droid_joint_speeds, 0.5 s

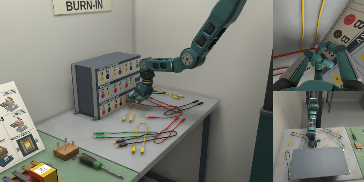R joints 6 25 57 0 -82 -7, 601 -45 882, 64 1 -77, 77 1 64, 17, tips 0 30 107, 10 6 149, -8 5 149. Torso joints 836. Base. Camera -221 1080 1441, 54 -77 -34, -82 -58 -1

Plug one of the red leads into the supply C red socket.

[0.00, 0.00, 0.00, 0.00, 0.00, 0.00, 0.75, 0.000, 0.000, 0.000, 0.066, 0.037, 0.026, -0.065, 0.037, 0.025, 0.000, -0.001, 0.000, -0.001]
